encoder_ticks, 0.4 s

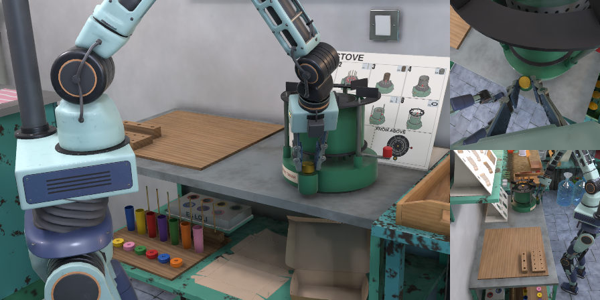R joints 18 36 -1 112 46 43 -130, 501 -15 951, 14 46 -88, 96 -27 1, 30. Torso joints 426. Base. Camera -43 -1182 1408, 27 91 -31, 95 -30 -5
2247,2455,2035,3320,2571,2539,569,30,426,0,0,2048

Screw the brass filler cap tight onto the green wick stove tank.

2258,2392,2074,3456,2774,2360,648,0,426,0,0,2048
